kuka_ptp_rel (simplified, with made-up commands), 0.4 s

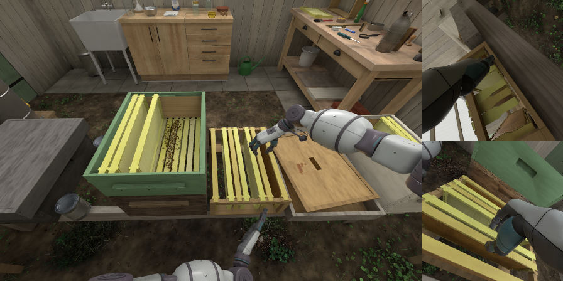R joints 85 46 -82 70 114 -60 -83, 743 -268 716, -1 1 -100, -2 100 1, 38, tips 21 29 153, 30 87 154, 6 88 155. L joints 38 12 -90 77 -83 -67 23, 468 -142 552, 94 33 -3, -33 94 7, 35, tips 72 -128 92, 37 -177 120, 7 -190 126. Torso joints 463. Base. Head 0 49. Camera 203 0 1419, 66 0 -75, 0 -100 0

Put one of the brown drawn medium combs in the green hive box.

R: PTP_REL {A1 -1.25, A2 -0.95, A3 0.51, A4 -1.83, A5 -0.10, A6 0.24, A7 -1.41}
